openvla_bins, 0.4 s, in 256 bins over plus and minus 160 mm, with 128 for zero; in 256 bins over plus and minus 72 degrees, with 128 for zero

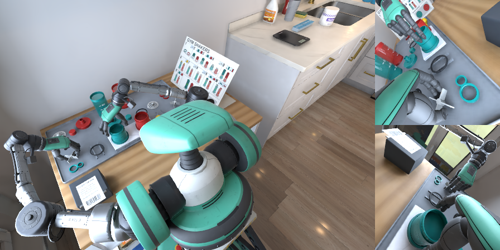R -342 17 918, 3 65 76, -80 47 -38, 85, tips 15 -3 125, 24 97 125, 6 97 125, -10 40 66, -22 39 59. L -547 145 895, 2 65 76, -79 48 -39, 33, tips 15 -23 124, 24 -71 126, 6 -71 125, -10 -40 66, -22 -39 59. Base. Camera 786, -2 -66 -75

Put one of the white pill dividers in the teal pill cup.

128 128 127 127 102 98 227 128 128 128 128 128 128 128 128 128 128 128 128 128 128 128 128 128 128 128 128 128 89 128 128 128 128 128 128 128 128 128 128 128 128 128 128 128 128 128 128
